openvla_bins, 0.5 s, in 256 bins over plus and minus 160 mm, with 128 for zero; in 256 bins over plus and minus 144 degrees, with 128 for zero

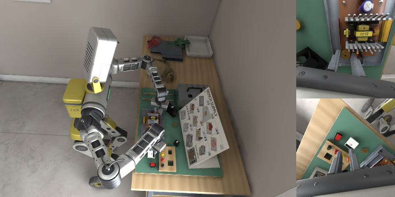R 30 289 1099, -5 64 77, -74 -54 40, 19. L 71 97 1384, -6 64 76, -96 -25 14, 28. Base. Camera 1988, 5 -64 -76

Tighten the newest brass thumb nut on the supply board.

128 128 128 128 128 128 43 128 128 128 129 113 110 47 128 128 128
